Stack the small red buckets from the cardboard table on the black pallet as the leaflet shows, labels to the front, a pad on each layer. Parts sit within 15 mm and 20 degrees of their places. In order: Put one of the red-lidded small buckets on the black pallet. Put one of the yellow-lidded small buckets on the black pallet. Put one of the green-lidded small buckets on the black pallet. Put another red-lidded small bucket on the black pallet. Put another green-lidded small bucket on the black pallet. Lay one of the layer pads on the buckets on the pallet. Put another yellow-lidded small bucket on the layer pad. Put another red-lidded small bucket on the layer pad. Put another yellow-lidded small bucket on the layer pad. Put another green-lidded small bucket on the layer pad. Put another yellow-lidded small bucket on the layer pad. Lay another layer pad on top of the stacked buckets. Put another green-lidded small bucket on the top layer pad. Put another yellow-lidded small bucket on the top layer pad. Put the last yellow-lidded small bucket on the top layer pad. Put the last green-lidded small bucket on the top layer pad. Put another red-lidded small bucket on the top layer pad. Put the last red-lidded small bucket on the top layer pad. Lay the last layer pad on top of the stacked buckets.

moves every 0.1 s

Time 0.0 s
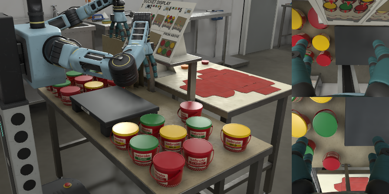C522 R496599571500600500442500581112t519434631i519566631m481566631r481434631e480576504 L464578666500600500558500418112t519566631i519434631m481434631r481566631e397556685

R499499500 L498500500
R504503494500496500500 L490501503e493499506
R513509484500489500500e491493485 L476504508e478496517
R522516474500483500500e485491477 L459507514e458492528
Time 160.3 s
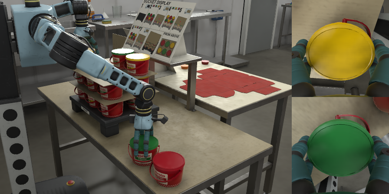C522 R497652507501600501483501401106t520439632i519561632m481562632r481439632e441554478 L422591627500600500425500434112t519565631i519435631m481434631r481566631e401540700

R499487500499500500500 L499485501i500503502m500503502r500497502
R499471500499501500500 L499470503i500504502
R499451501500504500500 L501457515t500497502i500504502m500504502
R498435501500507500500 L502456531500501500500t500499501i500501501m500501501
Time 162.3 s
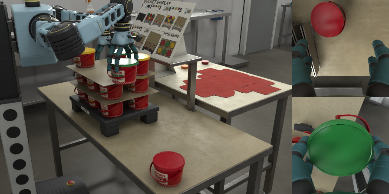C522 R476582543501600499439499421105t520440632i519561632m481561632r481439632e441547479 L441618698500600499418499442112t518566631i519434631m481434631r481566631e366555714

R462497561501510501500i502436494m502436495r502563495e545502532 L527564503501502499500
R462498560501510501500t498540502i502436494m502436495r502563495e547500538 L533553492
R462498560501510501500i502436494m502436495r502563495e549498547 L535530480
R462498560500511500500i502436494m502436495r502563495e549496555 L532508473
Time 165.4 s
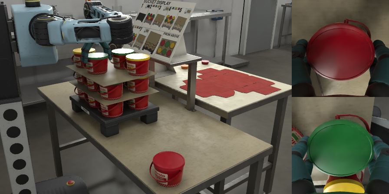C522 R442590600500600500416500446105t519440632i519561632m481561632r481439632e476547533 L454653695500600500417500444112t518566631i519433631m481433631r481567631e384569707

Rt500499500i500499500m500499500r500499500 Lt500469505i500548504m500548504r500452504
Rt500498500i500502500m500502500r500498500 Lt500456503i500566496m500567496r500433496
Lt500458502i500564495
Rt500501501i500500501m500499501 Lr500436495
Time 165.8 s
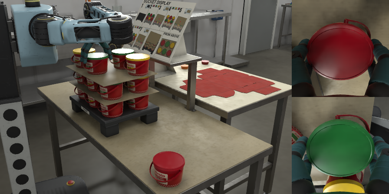C522 R442590600500600500416500446112t519435631i519566631m481566631r481435631e476547533 L454653695500600500417500444105t520560632i519439632m481439632r481561632e384569707

hold
R500491500t500502501m500497501r500503501 L498493500
R500477500t500503501i500497501m500496501 L495479501
R505467491m500496502r500504502 L488462504500499500500
R512468476500499500500i500497501r500502501 L479446506500497500500e474475515
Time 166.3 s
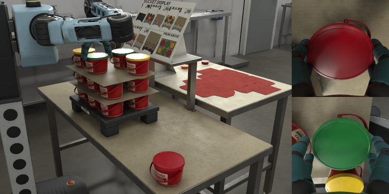C522 R443585600500600500416500446110t519437632i519564632m481564632r481437632e476544532 L453648696500600500417500444105t520560632i519439632m481439632r481561632e381567709

R521482459t500499500i500499500m500498501r500500501 L470437507500496500500e466472516
R528501448500498500500t500498500i500501500m500501500r500498499 L465435508500496501500e462472514
R533515442t499497500i500502500m500503499r500497499 L462436508500496501500
R535524441499498500500t499498499i500503499 L462437508500496501500
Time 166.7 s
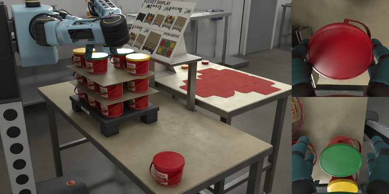C522 R451582586499600501417500445112t519435632i519564632m481563633r481436632e471546514 L442628699501600500420501440104t520560632i519439632m481439632r481561632e368558714

R535526440m500503499r500498499 L465436504500496501500
R534527440499498499500m500502499 L470434498500496501500
R534527440 L480434487500496501500
R535528439499498499500 L492434476t498461502i501563495m501564495r501437495
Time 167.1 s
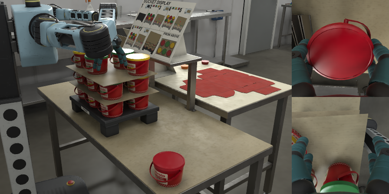C522 R463591567499600501418500443112t518435631i519566631m481566632r481435631e457550491 L432608699501600500423501437104t520560632i519439632m481439632r481561632e357552715

R535528439 L505438466i501563495m501564495r501437495
R536528439499498499500 L516444459i501563495m501564495r501437495e536485498
R535527439 L523450453i502563495m502564495r502437495e548483495
R535527439499498499500 L528456450i502563495m502564495r502437495e554482491
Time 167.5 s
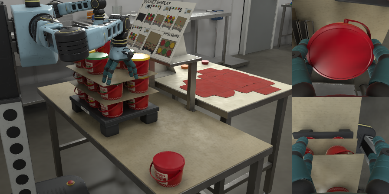C522 R475600548499600501419499442112t518434631i519566631m481566631r481434631e442549479 L436589687500600500424500436104t520560632i519439632m481439632r481561632e366547714

R534527439 L530461446i502563495m502564495r502437495
R534527439499498499500 L530468442i502563495m502564495r502437495
R534527440 L527476439i502563495m502564495r502437495
R534527440499498499500 L523487436i502563495m502564495r502437495
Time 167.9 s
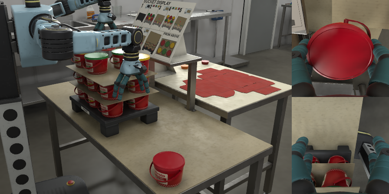C522 R487608529499600501420499440112t518434631i519566631m481566631r481434631e433547475 L446579669499600501424500436105t520560632i519439632m481439632r481561632e385542709

R534527440 L518498438i502563495m502564495r502437495
R534527440499498499500 L512509444i502563495m502564495r502437495e538499477
R534527440 L506512458t498460502i502563495m502564495r502437495e526500483
R533527441499498498500 L501509476i502563495m502564495r502437495e514499490
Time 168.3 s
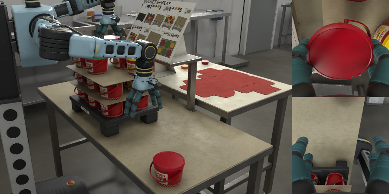C522 R499617510498600501421499438112t518434631i519566631m481566631r481434631e433547475 L452580650499600501424500436105t520560632i519439632m481439632r481561632e398541702

R533527441 Li502563495m502564495r502437495
R533526441498498498500 Li502563495m502564495r502437495
R534526441 Li502563495m502564495r502437495
R534527441498498499500 Li502563495m502564495r502437495
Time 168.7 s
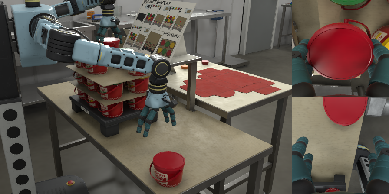C522 R511626491499600501422500437112t518434631i519566631m481566631r481434631e438550477 L452581648500600500423500436105t519560632i519439632m481439632r481561632e399541701

R532526444 L499498500i503563495m503564495r503437495
R528523450 Li503563495m503564495r503437495
R520517462498499498500 Li503563495m503564495r503437495
R511509477 Lt498460502i503563495m503564495r503437495
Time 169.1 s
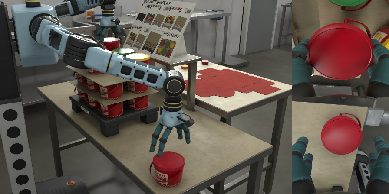C522 R521634474499600501423500436112t518434631i519566631m481566631r481434631e449556484 L452581647500600500423500436105t519560632i519439632m481439632r481561632e399541701

Li503563495m503564495r503437495
Li503563495m503564495r503437495
R498500499 Li503563495m503564495r503437495
Li503563495m503564495r503437495
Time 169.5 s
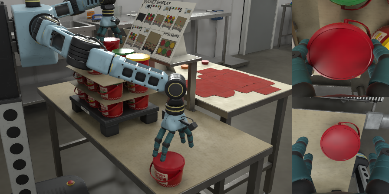C522 R522635471500600500424500436112t518434631i519566631m481566631r481434631e450557485 L452581647500600500423500436105t519560632i519439632m481439632r481561632e399541701

R498500500500500500500 Li503563495m503564495r503437495
Li503563495m503564495r503437495
L498498501i503563495m503564495r503437495
Li503563495m503564495r503437495
Li503563495m503564495r503437495
Li503563495m503564495r503437495
Li503563495m503564495r503437495
Li503563495m503564495r503437495
Li503563495m503564495r503437495
R498500502 L498499501500499500500i503563495m503564495r503437495
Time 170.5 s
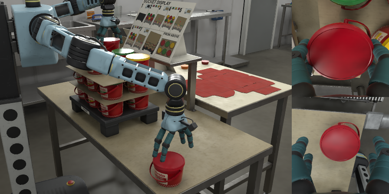C522 R522635471500600500424500436112t518434631i519566631m481566631r481434631e450557485 L452581648500600500423500436105t519560632i519439632m481439632r481561632e399541701

R493510507 L498505500500495500500i504563495m504564495r504437495
R489522513 L498513500500491500500i504563495m504564495r504437495
R488534514 L498518500499491500500t497460502i504563495m504564495r504437495
R491540511 L498519500499493500500i504563495m504564495r504437495
